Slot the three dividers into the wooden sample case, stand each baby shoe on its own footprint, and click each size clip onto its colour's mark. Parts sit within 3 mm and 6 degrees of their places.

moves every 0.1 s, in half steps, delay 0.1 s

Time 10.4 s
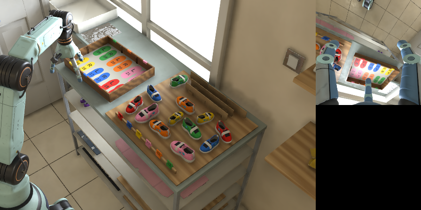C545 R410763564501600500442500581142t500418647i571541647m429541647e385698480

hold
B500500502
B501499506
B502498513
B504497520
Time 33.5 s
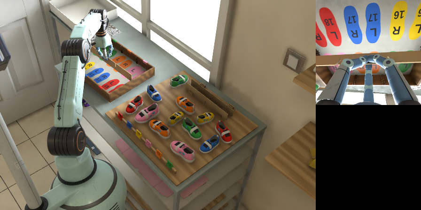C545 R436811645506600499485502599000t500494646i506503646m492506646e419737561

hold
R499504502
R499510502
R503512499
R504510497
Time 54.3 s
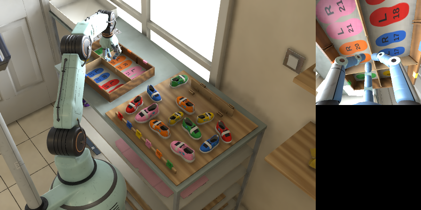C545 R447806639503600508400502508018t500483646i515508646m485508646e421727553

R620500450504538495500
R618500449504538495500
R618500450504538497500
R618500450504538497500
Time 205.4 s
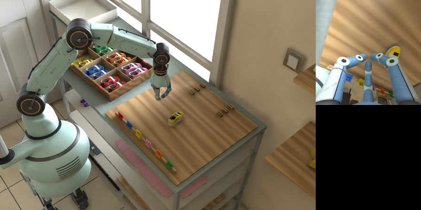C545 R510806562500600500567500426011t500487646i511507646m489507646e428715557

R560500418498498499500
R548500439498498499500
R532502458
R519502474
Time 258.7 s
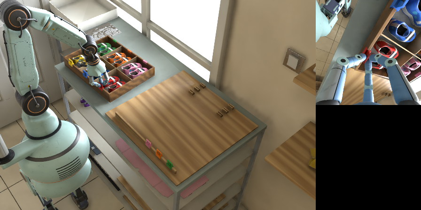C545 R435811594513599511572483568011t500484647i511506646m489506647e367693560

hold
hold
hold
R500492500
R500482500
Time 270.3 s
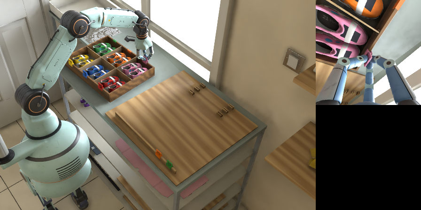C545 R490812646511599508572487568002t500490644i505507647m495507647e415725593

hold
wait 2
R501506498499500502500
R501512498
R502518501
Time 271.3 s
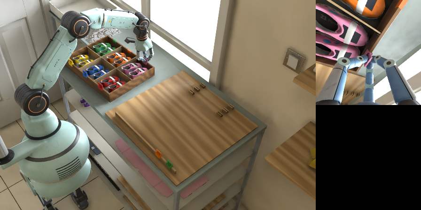C545 R490814646511599508572487568002t500490644i505507646m495507647e416725593

R502528501
R502520501
R502510501
R502504501
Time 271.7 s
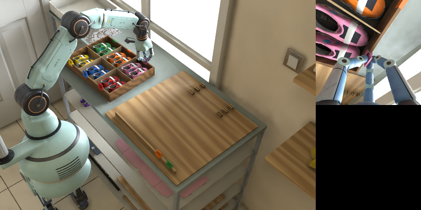C545 R490814646510599508572487568002t500490644i505507646m495507647e416725593

R502500501
hold
R500500500
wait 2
Rt500517491i476482480m525481478
R500498500t500511494i483486486m519485485
R500494500t500508496i487488490m515488489
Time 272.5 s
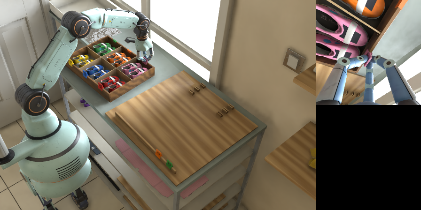C545 R490814646510599508572487568002t500490645i505507647m495507647e416725593

R500492500t500506498i490490493m512490492
R500490500t500504498i492492494m509491493
R498488499t500503499i493494496m508493495
Ri494495496m507494495
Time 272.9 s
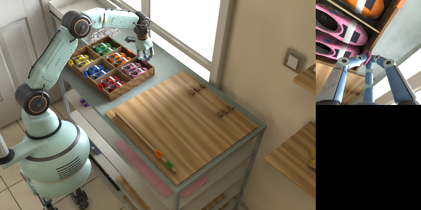C545 R490813646510599508572487568002t500487646i506504646m495505647e416725593

Rt500503498i495497497m506496496
Rt500503499i495497497m506496497
Rt500502499i496497498m505496497
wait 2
Ri496497498m505496497
Rt500501500i499499499m502498498
Rt500498500i504502499m496502499
Rt500496500i507504499m492504499
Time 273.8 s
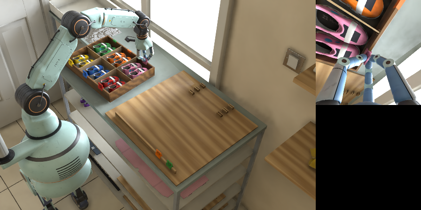C545 R490812646510599508572487568004t500487646i507505647m494505647e416725593

Ri508504499m492504499
Ri507503500m493503500
Ri503501500
Rm499500500
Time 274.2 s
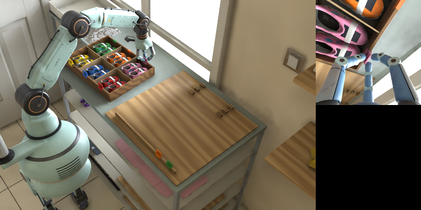C545 R490812646510599508572487568016t500483646i514508646m487508646e415725593

hold
R500492500
R500482500
R500468500
R501458498
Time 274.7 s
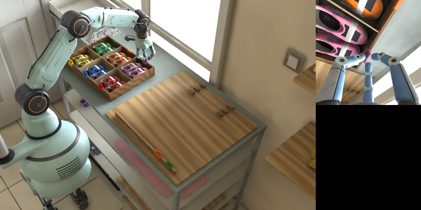C545 R490810646510599508572487568018t500483646i515509646m485509646e415724592

R503456484
R506464465499502502500
R508478437
R512492410
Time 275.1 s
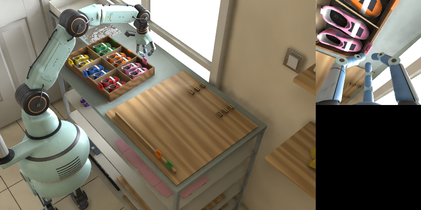C545 R490801642510599508573488568018t500483646i515509646m485509646e414721589

R516500390497502501500
R517500377496502503500
R518500371
R517500373496502503500
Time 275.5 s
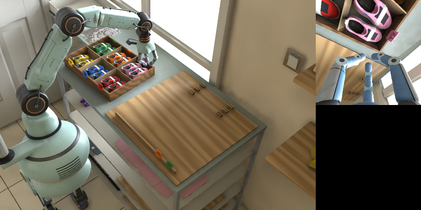C545 R493800619509599507574489567018t500483646i515508646m485508646e413713579

R518500371496502503500
R518500371496502503500
R518500371496502503500
R518500371496502503500
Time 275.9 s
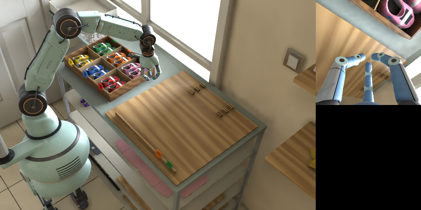C545 R497800590507600505574491566018t500483646i515508646m485508646e413708568

R520500372496502503500
R518500371496502503500
R519500374
R518500371496502503500
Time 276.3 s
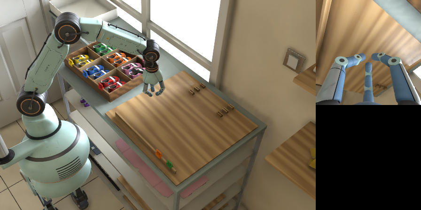C545 R501800562505600504576494565018t500483646i515508646m485508646e416707557

R518500371
R520500372496502503500
R520504372
R518508371496502503500
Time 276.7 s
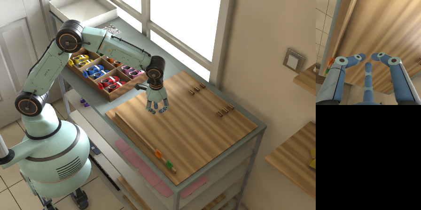C545 R504800534503600503576496564018t500483646i515508646m485508646e422708544

R518518371
R518530375497502501500
R518532391497502501500
R513530409
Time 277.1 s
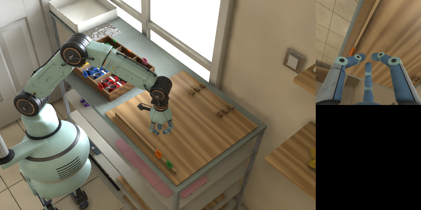C545 R508804505501600502577498564018t500483646i515508646m485508646e429714530

R509526435497500501500
R507520459
R503512479
R501506489
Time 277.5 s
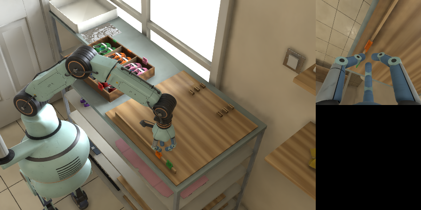C545 R510810490500600501577499563018t500483646i515508646m485508646e434720521

hold
hold
hold
hold
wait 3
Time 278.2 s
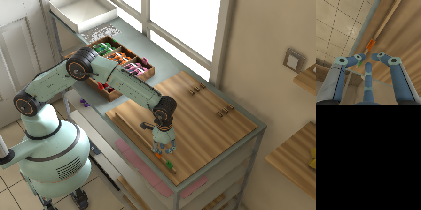C545 R510810489500600500577500563018t500483646i515508646m485508646e434721520

R492510512
R483518521498502499500
R482518523
R486518520
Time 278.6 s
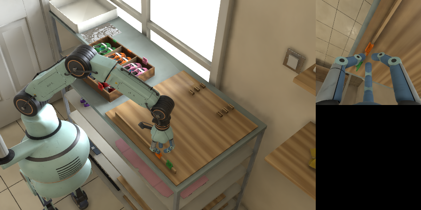C545 R508813491501600500578500563018t500483646i515508646m485508646e433719522

R493524510
R498532504
R500530500
R500518500
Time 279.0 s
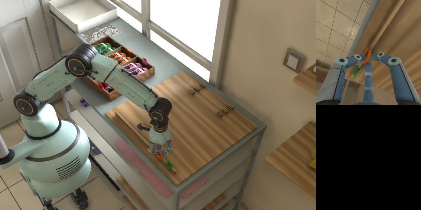C545 R507819493501600500578500563018t500483646i515508646m485508646e433719523

R500508500
R500504500
hold
hold
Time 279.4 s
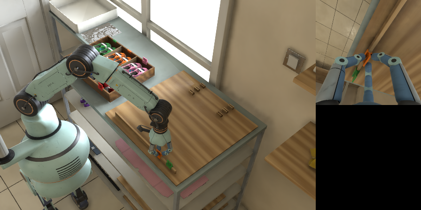C545 R507821493501600500578500563018t500483646i515508646m485508646e434720523

Rt500504500i497498500m504498500
hold
Rt500504500i497498500m504498500
Rt500505500i496498500m504497500
Rt500503500i501500500m504497500
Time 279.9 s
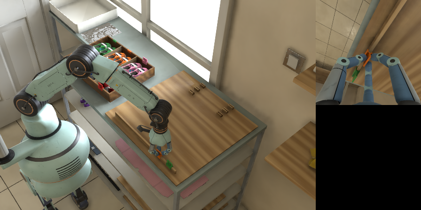C545 R507821493501600500578500563012t500486647i513507646m488507647e434720523

Rt500500499m505497500
Rt500499499m506496499
Ri501500500m506495499
Rt500507498i493496497m508494495
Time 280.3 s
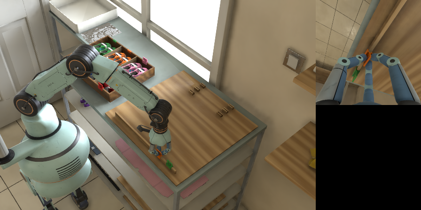C545 R507820493501600500578500563011t500486647i513507646m491506648e434720523

Rt500517491i481489488m519488485
Rt500526485i472484479m528482474
Rt500526483i473483477m527480472
Ri476486480
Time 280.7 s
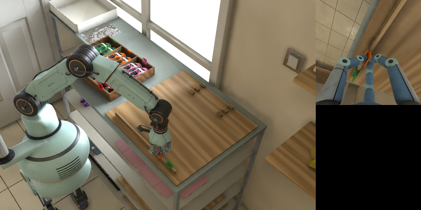C545 R507821493501600500578500563002t500489646i507504643m497507646e434720523

R500496500t500524485
R500490500
R500480500
R500470500
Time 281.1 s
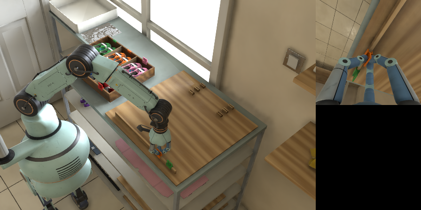C545 R507820493501600500578500563001t500490645i506504643m497507646e434720523

R500458500
R500448500
R500450500
R500462500
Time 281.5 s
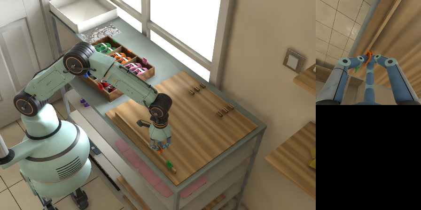C545 R507811493501600500578500563001t500490645i506504643m497507646e431717524

R500480500
hold
hold
hold
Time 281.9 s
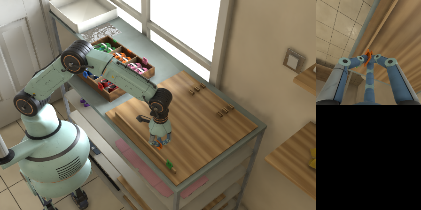C545 R507805493501600500578500563001t500490645i506504643m497507646e430716524

R497488516
R491476536
R485480562
R479494583
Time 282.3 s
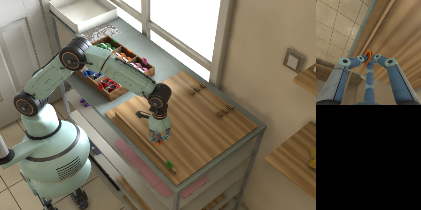C545 R505802499501600499578500563001t500490645i506504643m497507646e428714526

R476500604
R473500616501498498500
R472498622
R472498622
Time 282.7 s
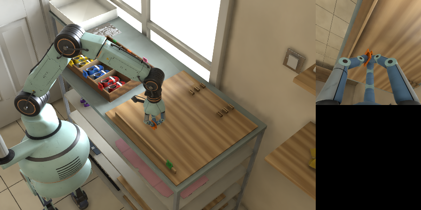C545 R500802522502600499577499563001t500490645i506504643m497507646e421708538

R471500624501500498500
R470500621
R470500621501498498500
R473500620
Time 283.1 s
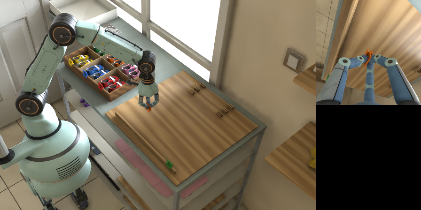C545 R494802549503600499577498563001t500490645i506504643m497507646e414704552

R472500622
R472500622501500498500
R472500622501498498500
R472500622
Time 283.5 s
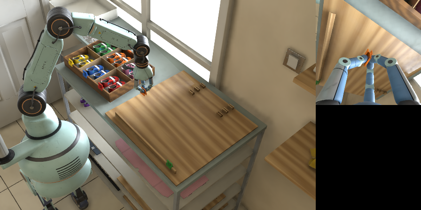C545 R488802576505600498577497564001t500490645i506504643m497507646e408703563

R473500620
R472500622501500498500t500523485m526477473
R471500624
R471500624501498498500
